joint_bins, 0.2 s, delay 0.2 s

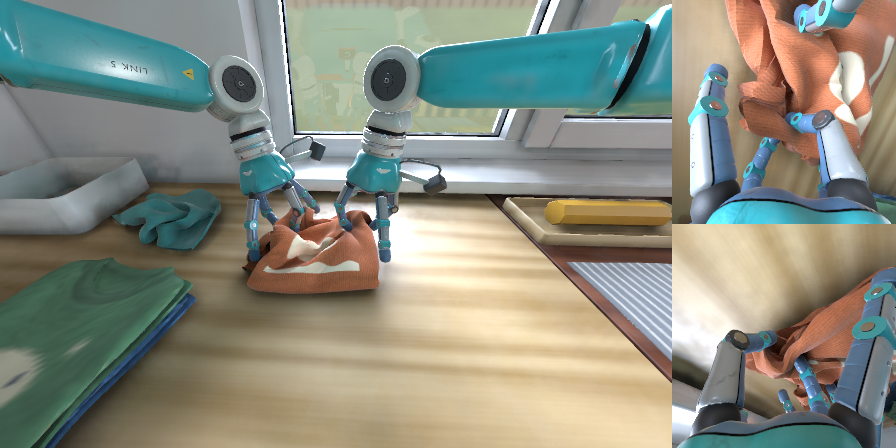R joints 69 22 -67 70 75 -79 -43, 503 -46 29, -3 14 -99, -20 97 14, 30, tips 0 -19 123, 96 0 109, 0 24 124, -95 0 110. L joints 73 30 -79 69 -79 69 -76, 494 81 25, -19 -29 -94, -50 -80 34, 5, tips 0 11 121, 77 0 122, 0 -8 119, -76 0 122. Torso joints 399. Base. Head 0 35. Camera 165 0 267, 82 0 -58, 0 -100 0

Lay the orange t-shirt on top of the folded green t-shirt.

128 129 128 129 128 128 128 78 128 127 128 128 128 128 128 129 128 128 128 128 128 128 128 128 128 128 128 0 128 128 128 128 128 128 128 128 128 128 128 128 128 128 128 128 128 128
